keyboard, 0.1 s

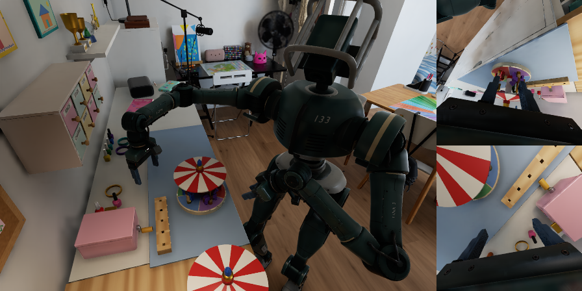R -263 581 658, 1 100 1, -38 1 -92, 95. L 104 608 581, -54 73 41, -61 -1 -80, 40. Base. Camera 744, 0 58 82, 100 1 0

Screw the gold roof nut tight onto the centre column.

R> s1
